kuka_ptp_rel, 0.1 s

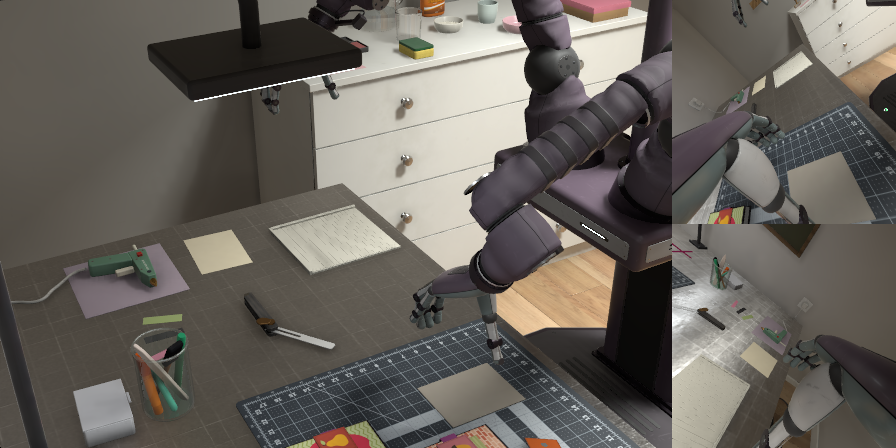R joints 1 4 0 113 -35 28 19, 582 -319 277, 0 0 -100, 100 0 0, 114, tips 15 -24 137, 21 109 141, 4 109 141, -13 110 136, -28 111 118. L joints 25 38 17 78 9 61 -95, 615 312 108, 0 -1 -100, -21 98 -1, 114, tips 15 24 137, 21 -109 141, 4 -109 141, -13 -110 136, -28 -111 118. Torso joints 460. Camera 1260 1219 923, -38 -79 -49, -89 45 -4

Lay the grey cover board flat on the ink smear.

L: PTP_REL {A1 0.52, A2 1.58, A3 0.31, A4 -1.23, A5 -0.90, A6 1.37, A7 -2.14}
